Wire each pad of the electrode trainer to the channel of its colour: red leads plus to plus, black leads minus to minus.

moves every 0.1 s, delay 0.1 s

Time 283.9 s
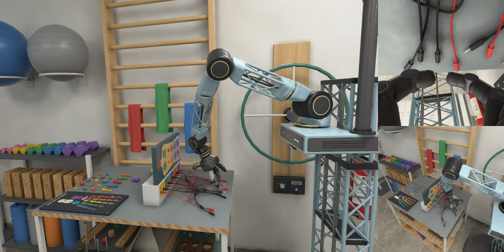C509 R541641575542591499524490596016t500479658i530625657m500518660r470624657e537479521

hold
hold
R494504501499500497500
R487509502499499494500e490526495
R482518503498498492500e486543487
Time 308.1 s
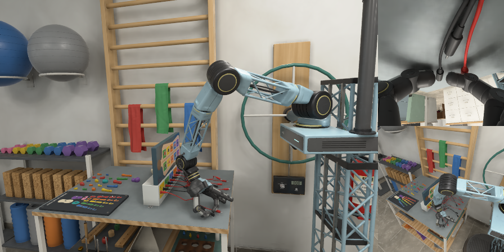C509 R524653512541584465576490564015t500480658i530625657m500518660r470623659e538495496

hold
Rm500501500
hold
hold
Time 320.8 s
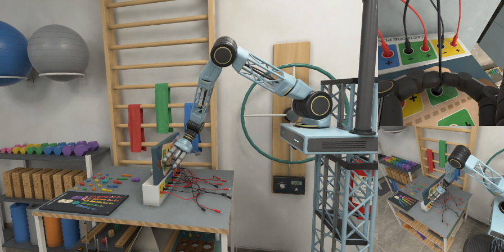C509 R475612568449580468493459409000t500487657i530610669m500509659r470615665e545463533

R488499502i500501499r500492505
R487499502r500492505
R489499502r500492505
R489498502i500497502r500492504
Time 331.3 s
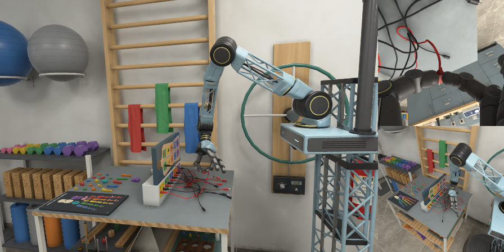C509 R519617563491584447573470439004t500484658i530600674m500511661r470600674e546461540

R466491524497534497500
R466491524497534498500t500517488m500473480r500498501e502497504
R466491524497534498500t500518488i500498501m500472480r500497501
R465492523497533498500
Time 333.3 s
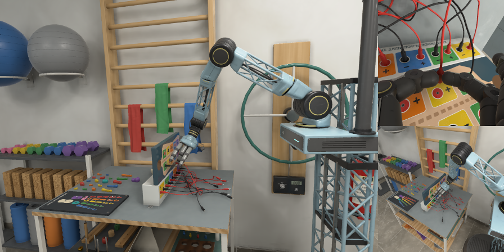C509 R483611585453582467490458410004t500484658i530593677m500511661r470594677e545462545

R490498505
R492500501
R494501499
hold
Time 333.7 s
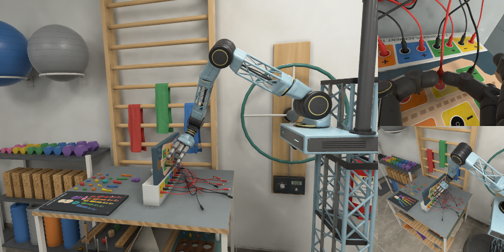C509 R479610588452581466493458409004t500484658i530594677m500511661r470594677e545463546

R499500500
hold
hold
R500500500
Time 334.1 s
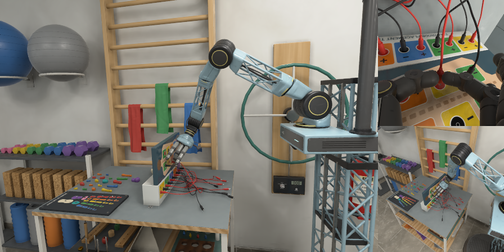C509 R478610588452581466493458409004t500484658i530594677m500511661r470594677e545464546

R498501499
R496501499
R495501500
R496500500500500499500
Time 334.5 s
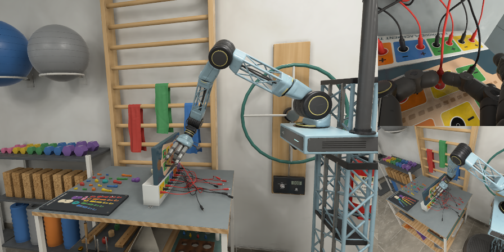C509 R477610587452581466493458409004t500484658i530594677m500512661r470594677e544464546

hold
Rt500510493i500501500m500483490
Rt500512492m500480488
R498500501t500514491m500478486
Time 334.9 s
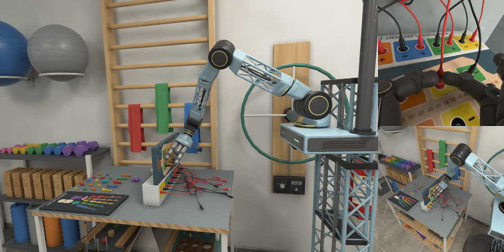C509 R477610587453581466492458409004t500484658i530595676m500512661r470594677e544464546

Rt500515489m500475483
Rt500518488m500472480
hold
R499499500500499501500
R498499499500498501500
R498499498500497501500
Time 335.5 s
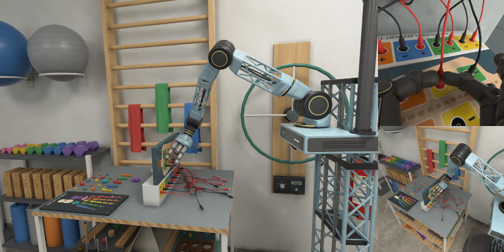C509 R477610588453581466493458409004t500485658i530595677m500512662r470594677e544464546

R498498497500497501500
R497498497500497502500
R496499497
R494500498
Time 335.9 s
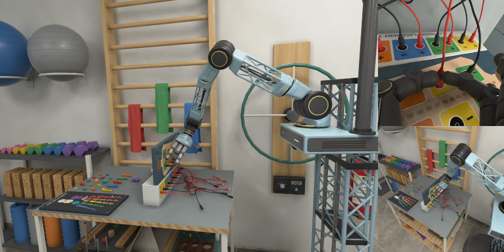C509 R477610587452581465497458409003t500485658i530595677m500512662r470594677e544465547

R492500498t500517489m500471478
R493500498
R495500499
Rt500514492m500470476
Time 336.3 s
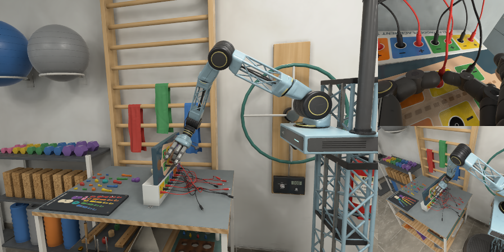C509 R475610587452580464497458409003t500487656i530595677m500513663r470594677e544465547

hold
R496500499
hold
hold
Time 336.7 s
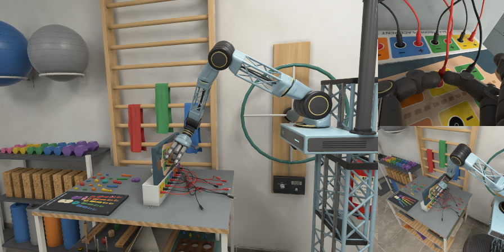C509 R475610587453580464498458409002t500487655i530595677m500513663r470594677e544465547

hold
Rt500512494m500472478
Rt500505497m500486491
Rt500499500m500499500
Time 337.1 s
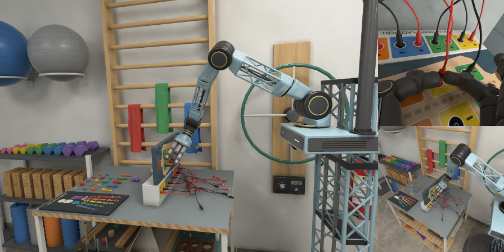C509 R475610587453580464498458409002t500487655i530595677m500513663r470594677e544465547

Rm500501500
hold
Rt500498500m500502500
Rt500497500m500503500
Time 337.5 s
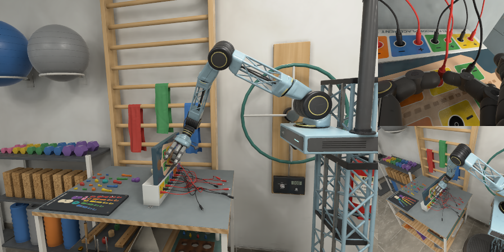C509 R475610587452580464498458409004t500486655i530595677m500513663r470594677e544465547

Rt500493501i500505497m500507499r500506497
Rt500492502i500517491m500506498r500508496
Rt500495502i500517491m500503498r500521488
Rt500498502i500516490m500500498r500524485
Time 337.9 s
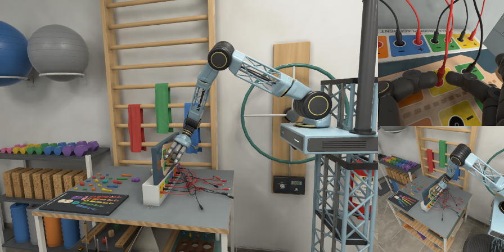C509 R474610587452580464499458409016t500480656i530605672m500519662r470599674e543466547

R506502498500503500500t500501501i500511492r500526481
R515506495500506502500i500508493m500499499r500514489
R515507494500506502500i500510492r500505495
R508505497500504501500
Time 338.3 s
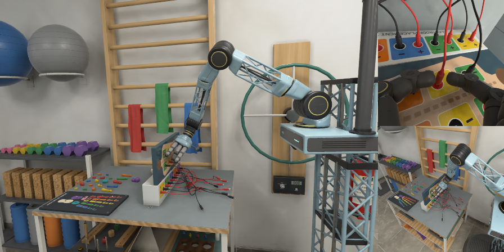C509 R476611586450580466495458409016t500480657i530618663m500518660r470625657e544464547

R501503500
hold
Ri500501499m500499500
Rt500503501m500495500
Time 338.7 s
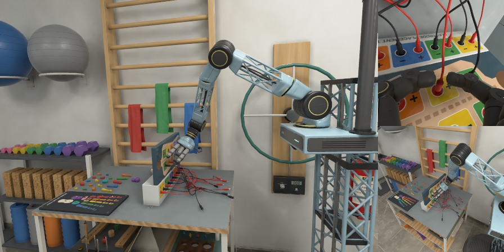C509 R478613585448579468492458410015t500480657i530624657m500518660r470625657e544464546

Rt500504501
Rt500504500m500495500
Rt500504500m500495500
Rt500504500m500495500
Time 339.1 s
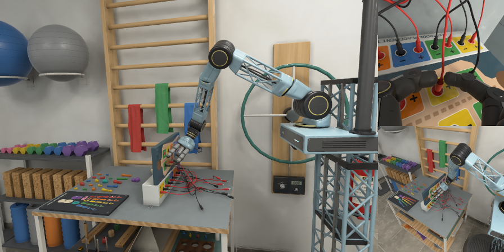C509 R478613585448579468492458410007t500483658i530625657m500514660r470625657e544464546

Rt500504500m500495500
Rt500500499m500498499
Rt500508495i500496503m500485491r500497503
Rt500516489i500493506m500474482r500494505
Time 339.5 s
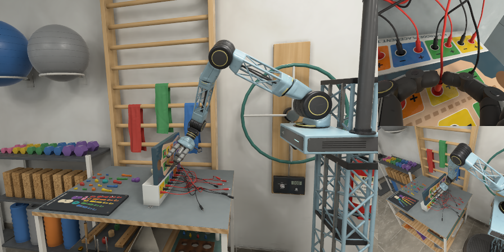C509 R478612585448579468492458410002t500485658i530625657m500511661r470625657e544464546

Rt500520486i500493506m500469476r500493506
R498499501t500519487i500492506m500471477r500492506e498503497
R495498501i500492506m500471478r500492506
R492498501i500492506r500492506
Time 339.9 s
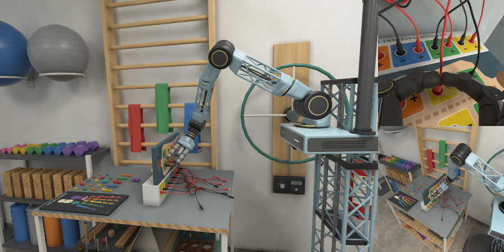C509 R478612586449579468492458410000t500487657i530616664m500509659r470617663e544465545

R489499501i500492505r500492505
R488499502i500492505r500492505
R488499502i500492505r500492505
R490498502t500518489i500492505r500492505
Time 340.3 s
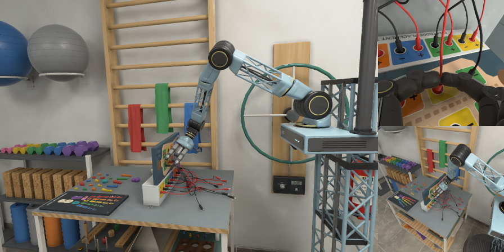C509 R477612586449580468492458410000t500487656i530607670m500509659r470607669e543465546

Ri500492504r500492505
R492498502i500495502r500491504
R496499501
R500499500i500496501r500495502
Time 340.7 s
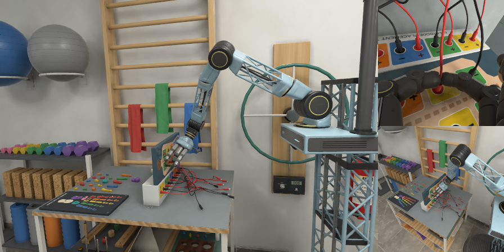C509 R477612586448579468492458410000t500487656i530598675m500509659r470597675e543465546

R503499500
R503499500
R503499500
hold
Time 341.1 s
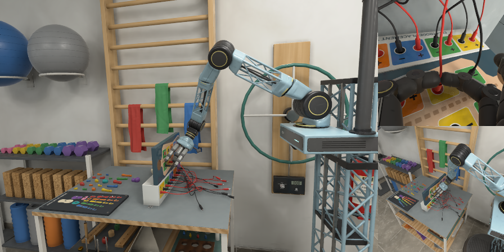C509 R477612586448579468492458410000t500487657i530594676m500508659r470594676e544465546

hold
Rt500519488
Rt500515490i500505498m500476482r500505498
Rt500505496i500514493m500491493r500517491
Rt500495500i500522487m500506499r500519489
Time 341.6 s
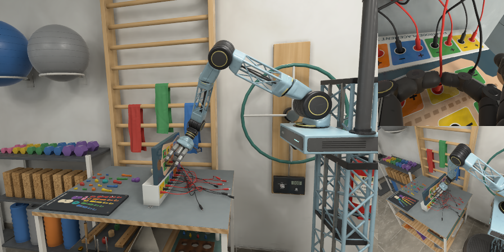C509 R477612586449579468492458410000t500487657i530599674m500509659r470599674e544465546

Rt500492501i500518489m500510500r500521487
Rt500492501i500515489m500511501r500517487
Ri500510493r500512491
Rt500498501i500508494m500503501
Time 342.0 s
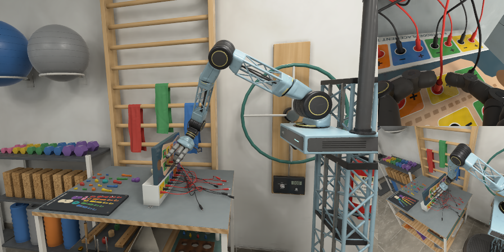C509 R478612586449579468492458410015t500480658i530618662m500518660r470621661e544464546

Ri500505496m500499500r500505496
R505496499500499500500t500501500
R511491497r500502498
R523485494501494500500
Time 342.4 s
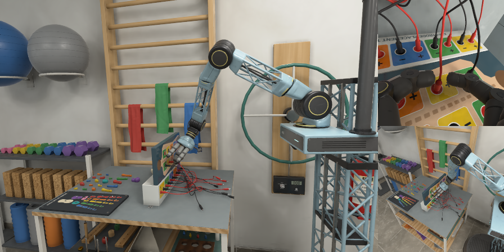C509 R479611585449579467493458409016t500479658i530624657m500519660r470624657e544464546

R535480490501489500500
R542483488502480499500
R544489487503473499500
R542497486504467499500
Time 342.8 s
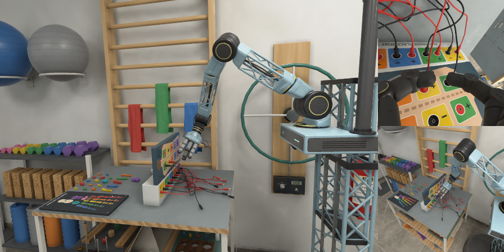C509 R495604580458581459515461409015t500480658i530624657m500518660r470625657e550455545

R539499486504465500500
R537500487505464500500
R534500488505464500500e498503491
R531503487504463500500
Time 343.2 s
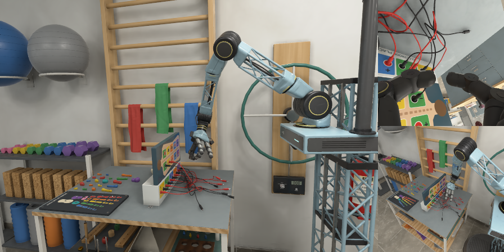C509 R509604575476583450552467421015t500480658i530624657m500518660r470625657e551454545

R530506487504463501500
R529512488504464502500
R530519488503464502500
R529525487503464502500
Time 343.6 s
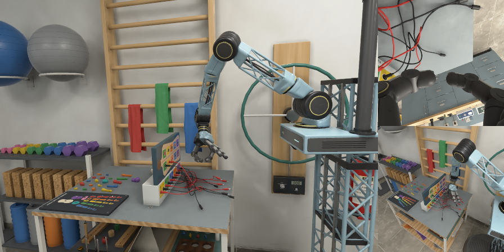C509 R521607570500586449585473454015t500480658i530624657m500518660r470625657e550456541

R528528487503464503500
R529529488502465504500
R529530488502465504500
R529530489501466504500
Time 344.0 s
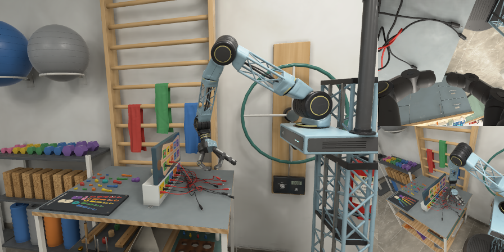C509 R535620565521588457598480506015t500480658i530624657m500518660r470625657e545462537

R528529487501466504500
R528528488501466504500
R528529488500466504500
R527527489500468504500
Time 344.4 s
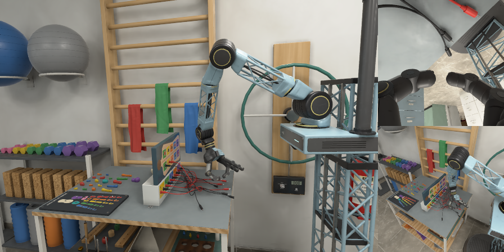C509 R547632560533590471585486551015t500480658i530624657m500518660r470625657e542467532

R524524491499472503500
R518517492499479502500
R512512495500486501500
R505506497500492501500
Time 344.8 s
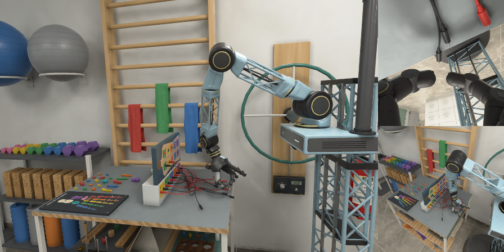C509 R554640557538591480565489575015t500480658i530624657m500518660r470625657e541470529

R502502499
hold
hold
hold
R500511500498502497500
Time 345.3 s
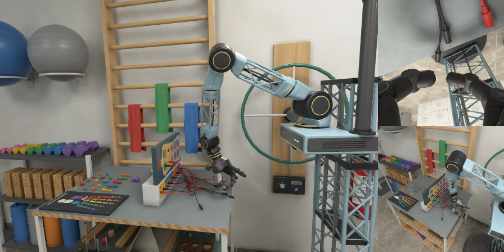C509 R555640557538591481563490577015t500480658i530624657m500518660r470625657e541470528

R499521501496503494500
R499527502494503493500
R499524502494502493500
R500518501496501496500
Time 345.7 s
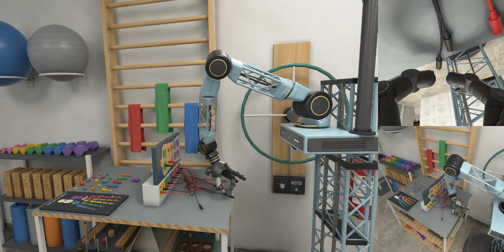C509 R555647557543587476565489576015t500480658i530624657m500518660r470625657e536479531

R500513501
R500508500
R501505500
hold
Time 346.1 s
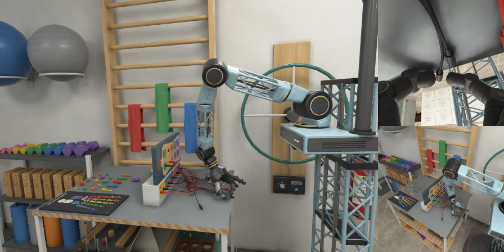C509 R555653557546585473565489575015t500480658i530624657m500518660r470625657e533487534

hold
R500501500
Rt500501500m500499500
Rt500504500m500495500
hold
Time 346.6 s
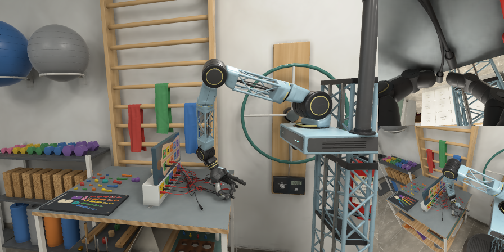C509 R555653557545585473565489575013t500481657i530624657m500517660r470625657e533487535

Rm500495500
Rt500503501m500495500
Rt500503501m500495500
Rt500498501m500499500
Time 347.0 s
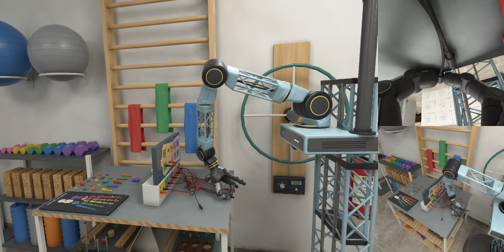C509 R555653557545585473565489575005t500484658i530624657m500512660r470625657e533487535

Rt500500499i500498502m500497498r500498502
R500500500t500501498i500493506m500496497r500493506
R500497500
R500492500t500503499i500492506m500496498r500493506
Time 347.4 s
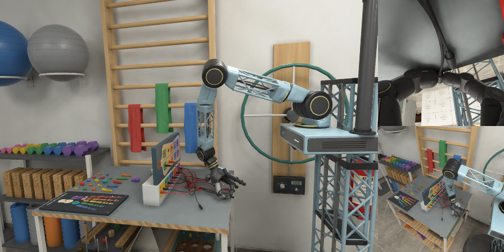C509 R555653557546585473565489575005t500483657i530620661m500512660r470620661e533487534

R499488501t500502500i500492506m500497499r500493506
R497487502i500492506r500495504
R497491502i500494504r500499501
Rt500502499
